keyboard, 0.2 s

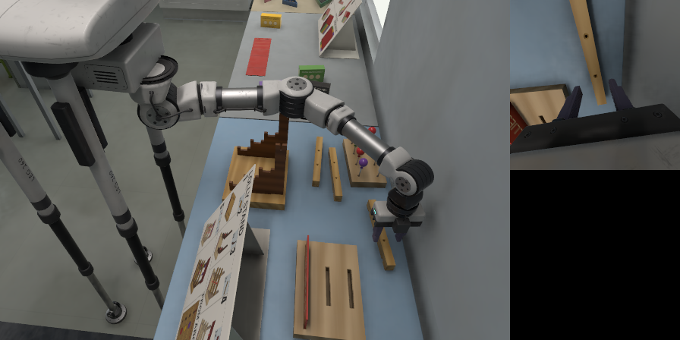R 342 792 528, 0 100 -1, 100 0 1, 50. Base. Camera 856, -1 71 70, 100 1 0

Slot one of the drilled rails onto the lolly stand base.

> d1 f6 w1
